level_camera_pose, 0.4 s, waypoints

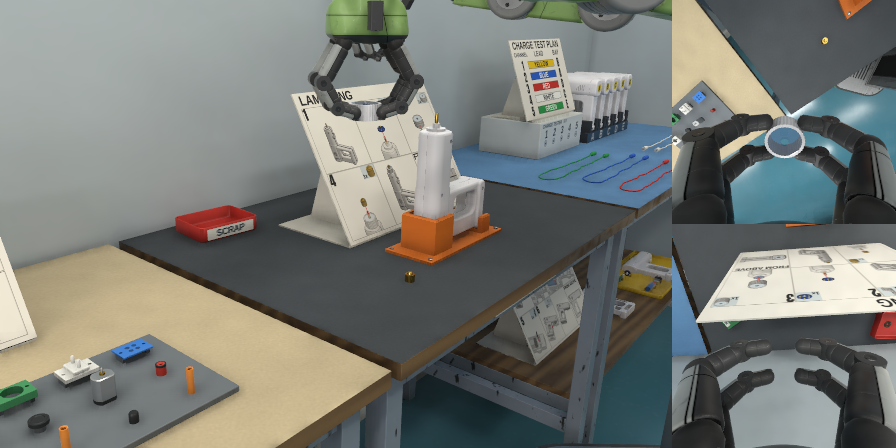R 91 90 1420, 0 100 0, -69 0 -72, 22, tips 18 -19 130, 18 19 131, -18 19 131, -18 -19 130. L 35 116 761, 0 100 0, 98 0 19, 23, tips 19 20 131, 18 -19 131, -18 -16 131, -18 18 131. Base. Camera 399, 0 31 95, 100 -1 0
R523523605500600500431500428022t500500500i500500500m500500500r500500500 L509529440500600500598500519023t500500500i500500500m500500500r500500500 B500500500

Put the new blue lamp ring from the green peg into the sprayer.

R524524608500600500431500428022i500499500 L508529440500600500598500519008t500487492i505522485m505517491r505479487
